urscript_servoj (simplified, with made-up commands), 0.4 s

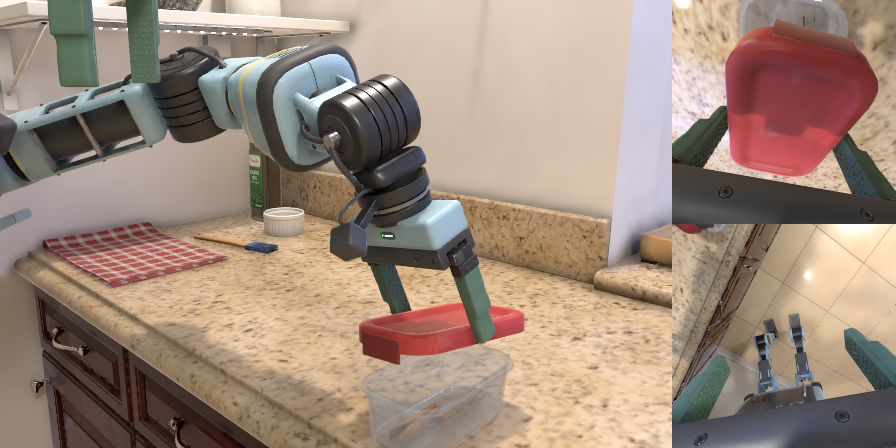R joints 161 24 -91 84 -50 109 -113, 425 -106 349, 0 0 -100, 0 -100 0, 110. L joints 137 5 -110 61 -85 77 97, 670 50 106, 35 10 -93, -64 75 -16, 97. Torso joints 397. Camera 591 -547 347, -4 97 -23, 100 4 0
right: servoj([2.8171, 0.4159, -1.5856, 1.4738, -0.8749, 1.9067, -1.9670])
right: rq_move(0)
left: servoj([2.3824, 0.0866, -1.9146, 1.0621, -1.4762, 1.3384, 1.6880])
left: rq_move(29)
set_torso([0.397])

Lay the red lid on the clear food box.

left: servoj([2.3742, 0.0401, -1.9242, 1.0279, -1.4736, 1.3632, 1.8258])
left: rq_move(37)
